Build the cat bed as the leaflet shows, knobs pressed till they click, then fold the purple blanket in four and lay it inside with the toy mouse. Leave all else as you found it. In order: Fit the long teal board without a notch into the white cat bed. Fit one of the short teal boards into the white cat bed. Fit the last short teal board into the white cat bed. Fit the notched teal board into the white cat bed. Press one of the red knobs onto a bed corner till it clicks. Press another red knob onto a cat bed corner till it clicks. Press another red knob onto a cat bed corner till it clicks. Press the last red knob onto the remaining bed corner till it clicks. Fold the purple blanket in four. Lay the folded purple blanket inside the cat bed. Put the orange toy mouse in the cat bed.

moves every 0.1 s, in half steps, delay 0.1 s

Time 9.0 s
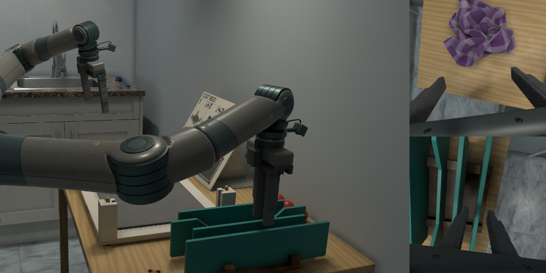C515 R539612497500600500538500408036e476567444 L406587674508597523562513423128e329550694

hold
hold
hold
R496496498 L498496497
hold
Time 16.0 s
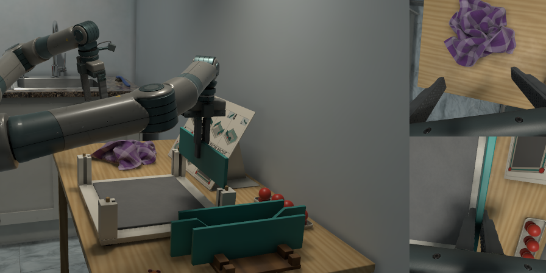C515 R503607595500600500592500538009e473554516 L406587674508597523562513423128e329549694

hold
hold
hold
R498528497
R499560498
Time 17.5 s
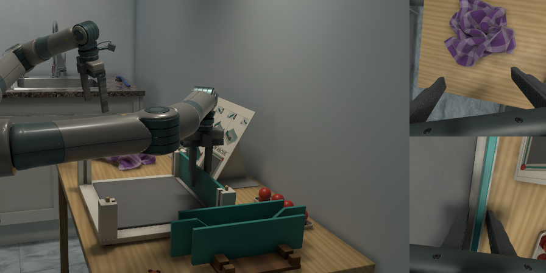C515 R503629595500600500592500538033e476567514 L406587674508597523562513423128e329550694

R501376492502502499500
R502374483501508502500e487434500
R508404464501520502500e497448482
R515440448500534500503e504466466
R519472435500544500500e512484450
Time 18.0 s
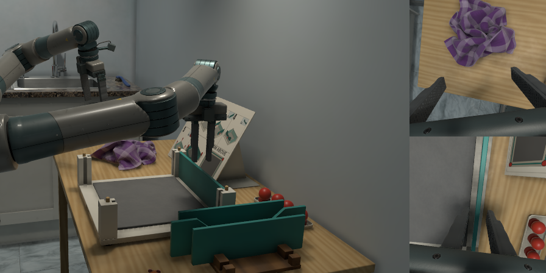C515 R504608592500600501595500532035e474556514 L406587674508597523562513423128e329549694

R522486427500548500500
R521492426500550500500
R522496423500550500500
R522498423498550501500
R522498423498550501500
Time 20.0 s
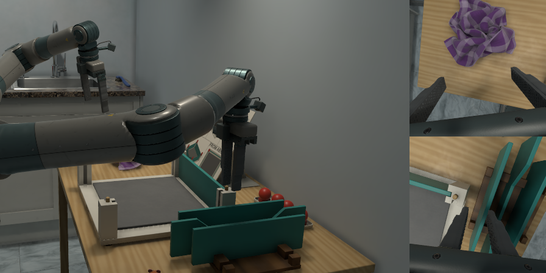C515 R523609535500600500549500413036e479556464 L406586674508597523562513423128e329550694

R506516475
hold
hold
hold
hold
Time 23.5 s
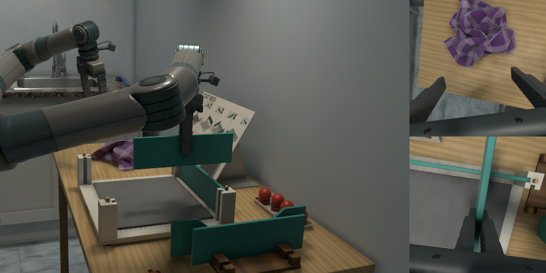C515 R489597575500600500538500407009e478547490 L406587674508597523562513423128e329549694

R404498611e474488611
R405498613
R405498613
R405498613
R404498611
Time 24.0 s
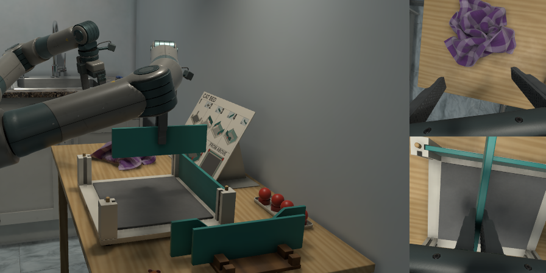C515 R470597598499600500538500407009e472544512 L406587674508597523562513423128e329549694

R404498611
R404498611e436496617
R409504608e432498612
R429520582
R453536554
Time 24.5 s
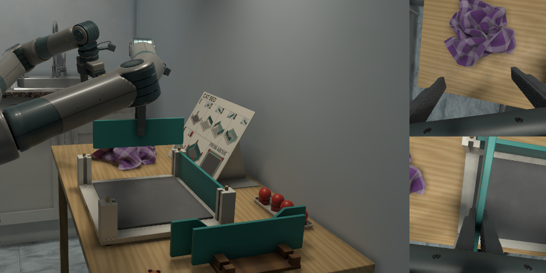C515 R451598620499600499538500407009e461543534 L406587674508597523562513423128e329549694

R477532525
R489520509
R496506501
hold
hold
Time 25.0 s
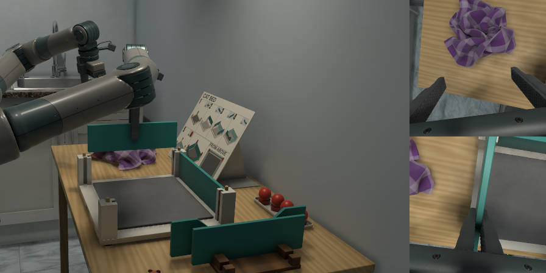C515 R447603625499600500538500407009e457546541 L406587674508597523562513423128e329549694

hold
R500504497
R502510496
R502518496499500498500
R500522497
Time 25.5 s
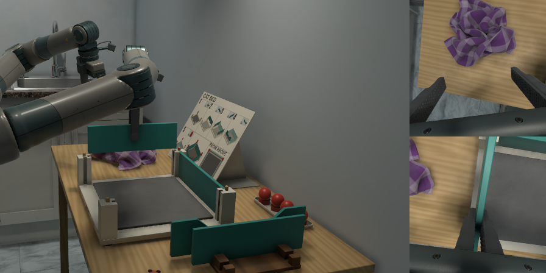C515 R447604625499600500538500407009e457546541 L406587674508597523562513423128e329549694

R499524498
R499522498500500500500
R498516497
hold
hold
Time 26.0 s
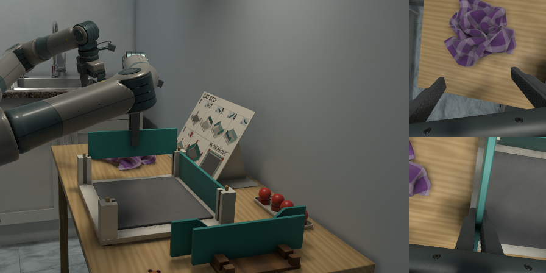C515 R447609625500600499538500407009e458549541 L406587674508597523562513423128e329549694

hold
hold
R500528497
R500560497
R500586497e511550501
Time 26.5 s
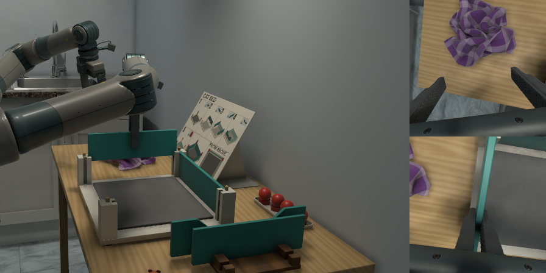C515 R447611625500600499538500407009e458550541 L406586674508597523562513423128e329549694

R499592498e510550503
R498580497
R498562497500500500520
R498536497
hold
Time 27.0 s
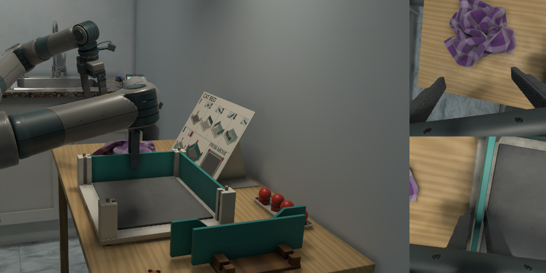C515 R447627625500600499538500407029e460559541 L406587674508597523562513423128e329549694

hold
R499494498500500500504
R499454498
R502410496
R509380486
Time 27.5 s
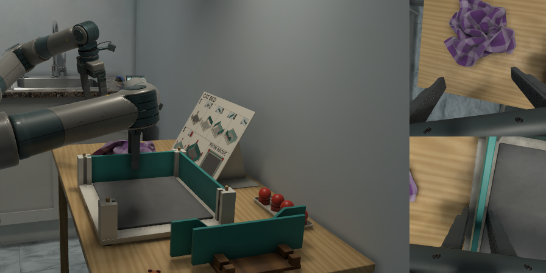C515 R447626625500600499538499407033e460559542 L406587674508597523562513423128e329549694

R518378468e501434474
R538412438e521450446
R560450411500500500503e542472417
R576480392e555492397
R583494381e558504388
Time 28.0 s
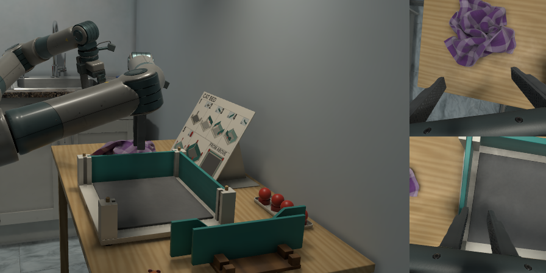C515 R454608616500600500538500407036e463548534 L406587674508597523562513423128e329549694

R583500378e554508383
R583502378e548514382
R585504377e541512383
R585504377
R585504377
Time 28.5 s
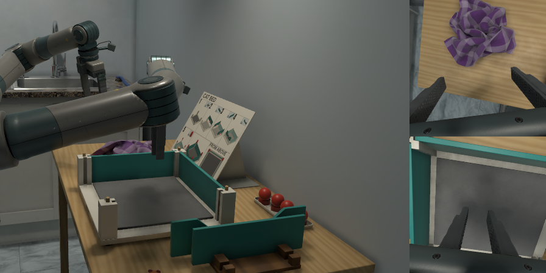C515 R472608592500600500538500407036e474549510 L406587674508597523562513423128e329549694

R585502377500500500500
R585502377
R585502377e512512390
R582504377
R582504377
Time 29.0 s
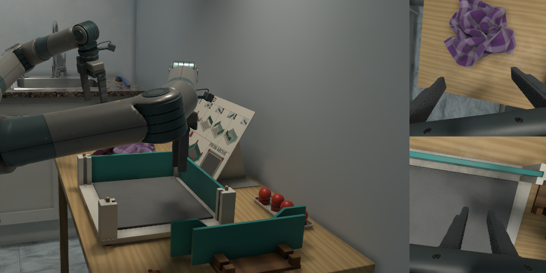C515 R489609568500600500538500407036e479552487 L406587674508597523562513423128e329550694

R585504377
R585504377
R585504377e493510415
R585504377
R585502377
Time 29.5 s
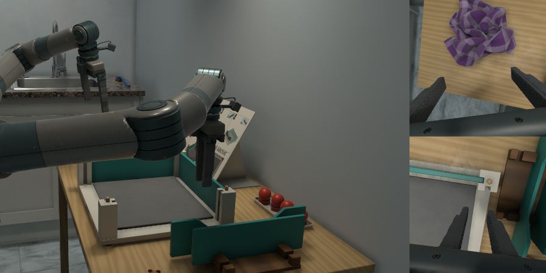C515 R507610545499600500538500407036e480555467 L406587674508597523562513423128e329550694

R585502377
R585504377
R585504377
R583504378e488510451
R580504384e489504463
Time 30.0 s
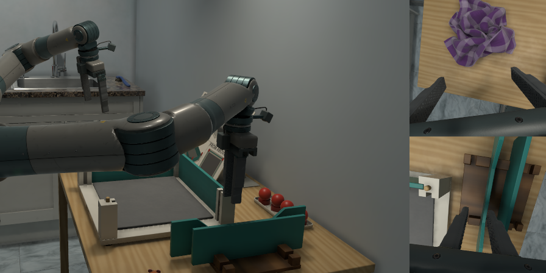C515 R524611521499600500538501407036e477558452 L406586674508597523562513423128e329550694

R556502415
R531500451
R511498481
hold
hold
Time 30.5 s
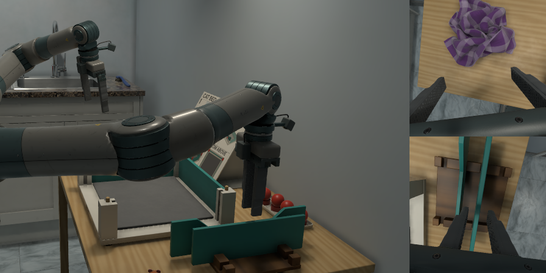C515 R534612508499600500538500407036e476558447 L406586674508597523562513423128e329550694

hold
hold
hold
R498498501
hold
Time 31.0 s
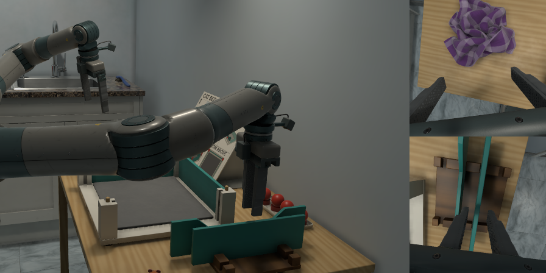C515 R534612508500600500538500407036e476558447 L406586674508597523562513423128e329550694

hold
hold
R500546500
R500590500500500497500
R502614499
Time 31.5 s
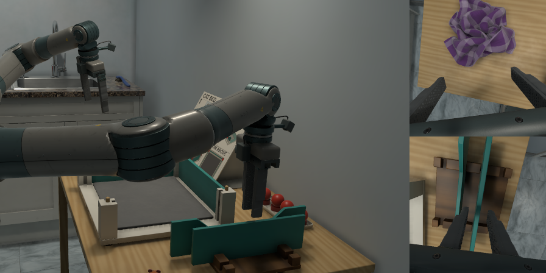C515 R534615508500600500538500407036e476559447 L406586674508597523562513423128e329550694

R500604500
R499570498
hold
hold
R497502500500500500463
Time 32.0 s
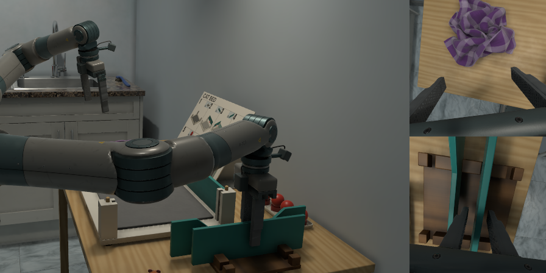C515 R534631508501600500538500407036e476568445 L406586674508597523562513423128e329550694

hold
hold
hold
R499494498
R499468498e502478509
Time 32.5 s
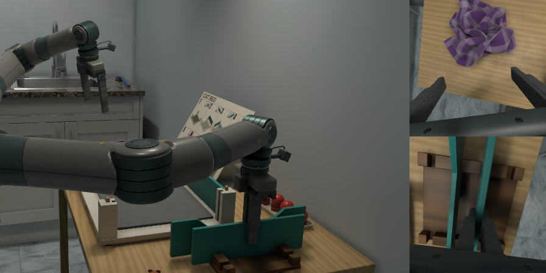C515 R534631508501600500538500407009e476568445 L406586674508597523562513423128e329550694

R499434498
R499398498
R497376500
R496364501
R490364503
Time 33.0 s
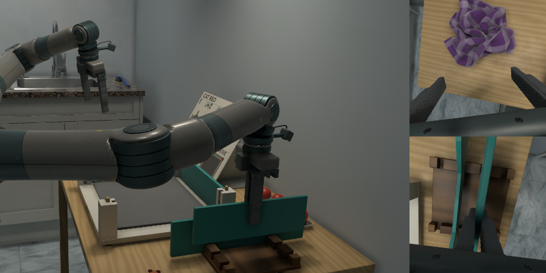C515 R534616508501600500538500407009e476562446 L406586674508597523562513423128e329550694

R462386519e494444515
R430416536e491458502
R401450551e493470498
R385476560e494488492
R377490564e497490500
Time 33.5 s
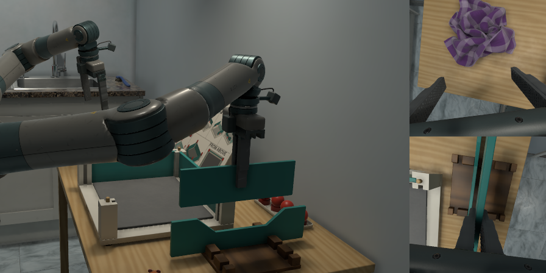C515 R523597514502600500538499407009e475552447 L406587674508597523562513423128e329549694

R374498566
R373498567
R373500567
R373500567
R377504564
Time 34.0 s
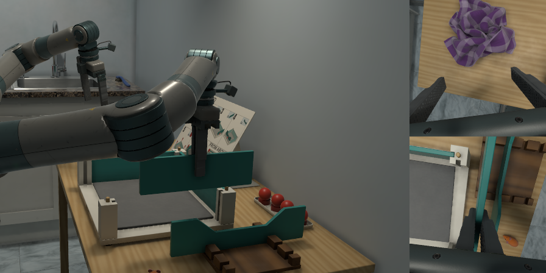C515 R499597527502600499538499407009e474549448 L406586674508597523562513423128e329550694

R405522547e507498525
R437538530e508510517
R468536514e506514508
Re504512502
hold
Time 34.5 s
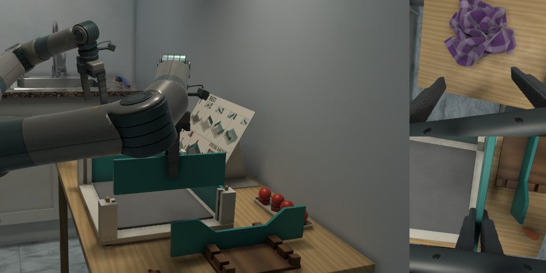C515 R484602535501600499538499407009e475549452 L406586674508597523562513423128e329550694

hold
hold
hold
hold
hold
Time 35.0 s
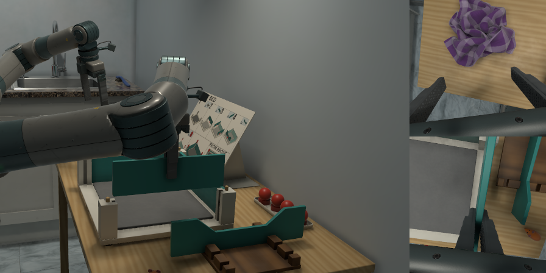C515 R484603535501600500538500407009e476550452 L406587674508597523562513423128e329550694

R500498497
hold
hold
R499504496
R499512496
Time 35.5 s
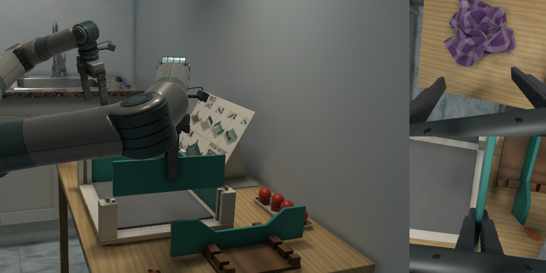C515 R484603535501600500538500407009e476550452 L406587674508597523562513423128e329550694

R499518496
R499522496501500502500
R498524497
R498524497
R499518498
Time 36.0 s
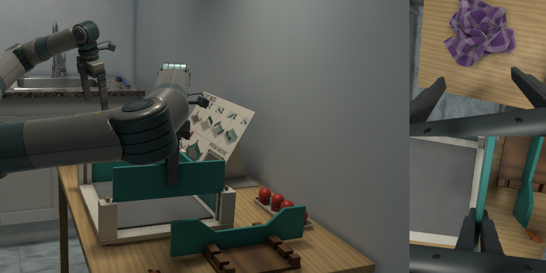C515 R484607535500600500538500407009e476552451 L406587674508597523562513423128e329550694

hold
hold
hold
hold
R498530497
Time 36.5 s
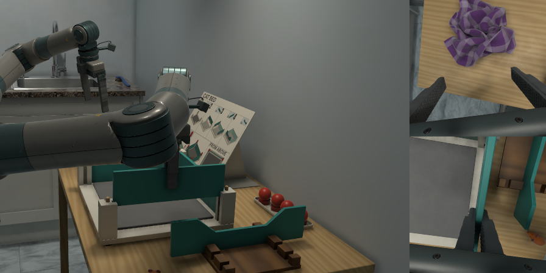C515 R484609535500600500538500407009e476554451 L406587674508597523562513423128e329550694

R498560497
R498586497
R499592498e507546500
R499580498e505536496
R499564498502500499520e503530498
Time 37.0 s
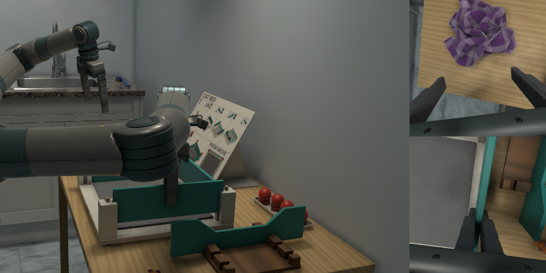C515 R484622535500600500538500407009e477560450 L406587674508597523562513423128e329550694

R499538498
hold
R498506497500500500500
R499494498500500500503
R499456498
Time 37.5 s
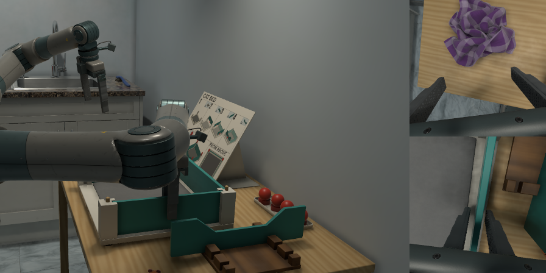C515 R484629535500600501538500407033e477564450 L406587674508597523562513423128e329550694

R500412497500500500503
R508382494
R523378490
R554412479
R590454466
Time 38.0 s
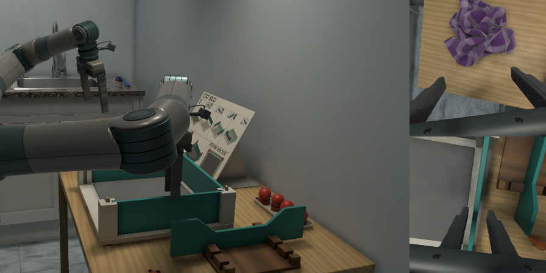C515 R486611534500600501538501407036e476556450 L406586674508597523562513423128e329550694

R616490457e499502496
R628506453
R631512450499500498500
R631512450
R631514450
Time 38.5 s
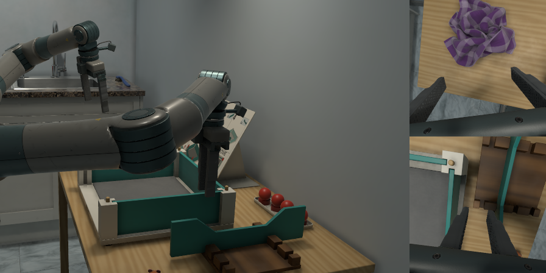C515 R509609527499600500538501407036e476556449 L406587674508597523562513423128e329550694

R625514452
R590512463
hold
hold
hold
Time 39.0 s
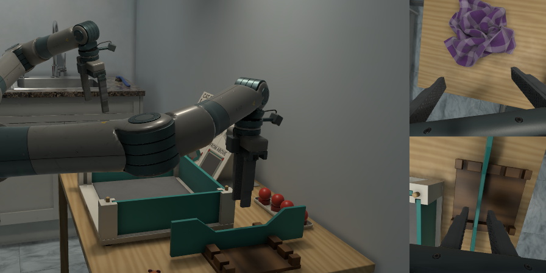C515 R529612520499600500538501407036e477558453 L406587674508597523562513423128e329550694

hold
hold
R502538499e503514500
R503576500e504532499
R503606498
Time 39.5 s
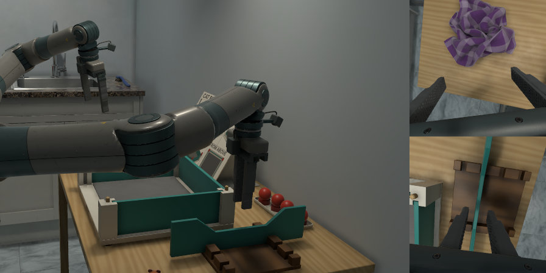C515 R529614520500600500538500407036e478559453 L406586674508597523562513423128e329550694

R503614498
R502604499
R499586498
R497556500
R497530500
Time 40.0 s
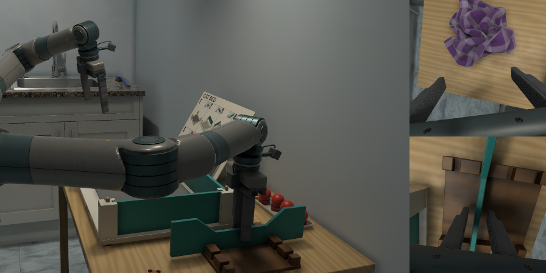C515 R530635520500600500538500407036e478568452 L406586674508597523562513423128e329550694

R499510498499500498500
R499502498499500498464
hold
hold
hold
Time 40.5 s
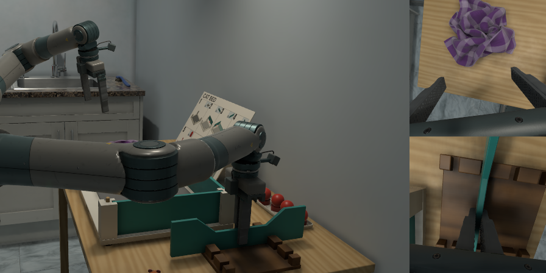C515 R530638520501600499538499407009e478570451 L406586674508597523562513423128e329550694

R499492498
R499464498
R499430498e499464506
R497392500e499446511
R497368500e498434517
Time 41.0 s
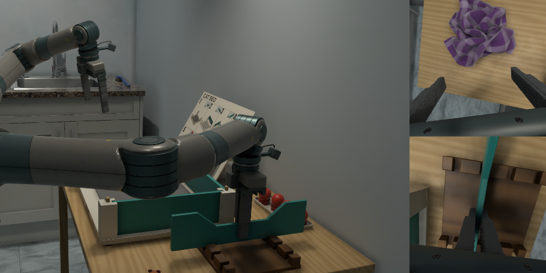C515 R530632519501600499538499407009e478569451 L406586674508597523562513423128e329550694

R491356502e497430522
R482358506500498500500
R458388517500484500500
R433428528500470500500
R409464539500458500500
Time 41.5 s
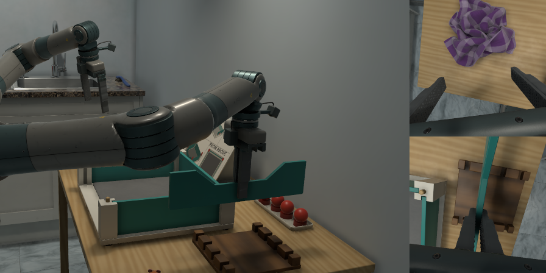C515 R526606521501600500542499409009e477555453 L406586674508597523562513423128e329550694

R397484546501452502500
R389492550500450503500
R385496550500450503500e500492507
R385498550500450503500
R383498552501450502500
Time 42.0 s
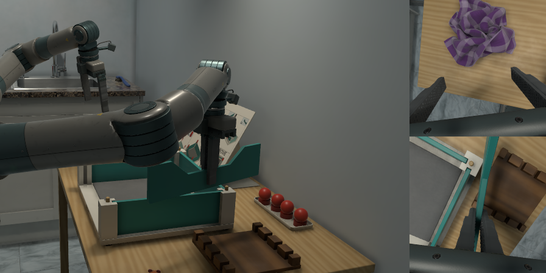C515 R506603531501600499569499427009e477553453 L406586674508597523562513423128e329550694

R383500552501450502500
R383500552501450502500
R385500550500448503500
R385498550500450503500
R385498550501450502500
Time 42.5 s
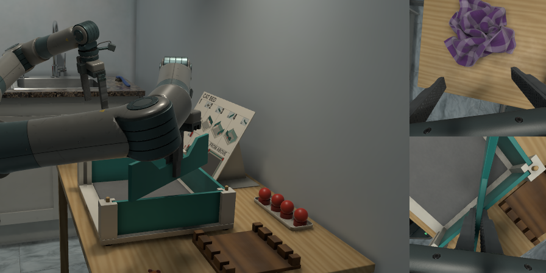C515 R483603541501600500590499456009e477552457 L406587674508597523562513423128e329550694

R385498550500450500500e507486558
R385498550500450500500
R385498550501450502500
R384498549501450502500
R385498550501450502500
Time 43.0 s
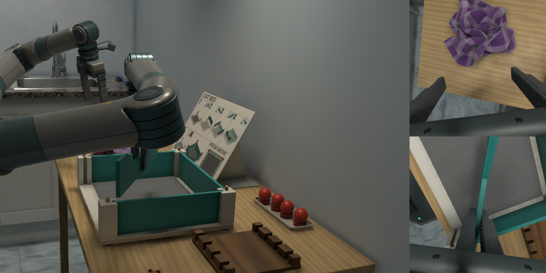C515 R460603552501600500599499489009e478550469 L406587674508597523562513423128e329550694

R385498550500448503500
R385498550498448501500
R386500549500450500500
R393504544500452500500
R416522534501464502500
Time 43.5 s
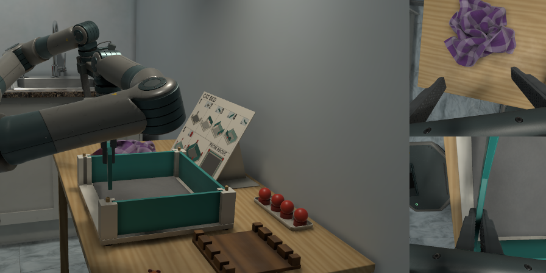C515 R437603562501600500597499524009e478547487 L406587674508597523562513423128e329549694

R443536521501476502500
R470534510
hold
R494506499
hold
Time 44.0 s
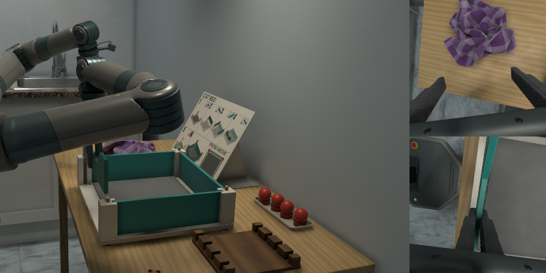C515 R428609566500600500593499538009e477550498 L406587674508597523562513423128e329549694

hold
hold
R501504494
R502510493
R502518493
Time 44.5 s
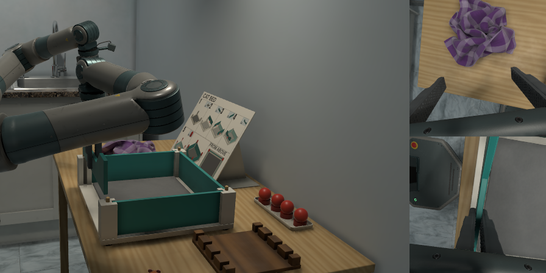C515 R428609566500600500593499538009e477550498 L406587674508597523562513423128e329549694

R502522496501500502500
R500524497
R500524497
hold
R498508497
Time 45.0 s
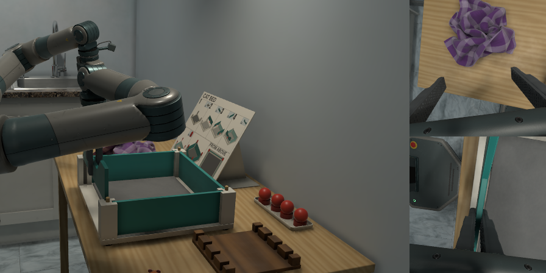C515 R428614565500600501593500538009e478554497 L406587674508597523562513423128e329549694

hold
R499500498
hold
hold
R500530497e503516500
